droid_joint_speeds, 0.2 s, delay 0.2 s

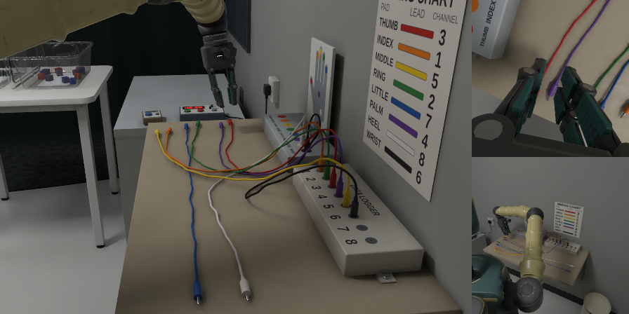R joints 109 3 61 64 -70 -82 -15, 895 93 891, 7 -20 -98, -93 34 -13, 23. Torso joints 526. Base. Camera 242 -920 1219, 52 76 -38, 83 -56 0

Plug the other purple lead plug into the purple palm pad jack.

[-0.10, 0.09, 0.06, 0.02, 0.14, 0.18, 0.15, 0.79, 0.000, 0.000, 0.000, 0.00]
